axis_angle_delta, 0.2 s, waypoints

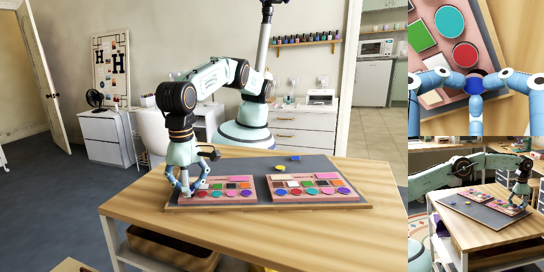R -32 -701 34, -1 1 -100, -53 -85 -1, 24, tips 0 -22 132, 15 9 133, -17 10 133. Base. Camera 287 -1187 384, -44 84 -33, 89 44 -9

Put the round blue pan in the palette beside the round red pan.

position: 0.0 -0.4 0.1; rotation: -1.00 -0.02 -0.05 0.5; gripper: 0.9; thumb: 0.0 0.5 -0.3; index: -0.4 -0.3 -0.4; middle: 0.5 -0.3 -0.4
base: 0.0 0.0 0.0
